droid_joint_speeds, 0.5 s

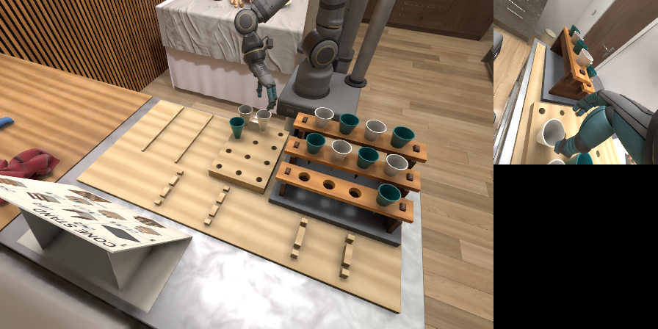R joints 58 -6 15 129 43 66 -114, 329 -100 171, 0 0 -100, 64 77 0, 57, tips 13 4 105, 18 74 105, 3 74 106. Torso joints 515. Base. Camera 955 96 636, -59 -24 -77, -39 92 1

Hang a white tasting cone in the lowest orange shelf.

[-0.01, 0.07, -0.01, 0.04, 0.02, -0.09, -0.07, 0.29, 0.000, 0.000, 0.000, 0.000, 0.000, 0.000, 0.000, 0.000, 0.000, 0.000, 0.000, 0.000, 0.000]
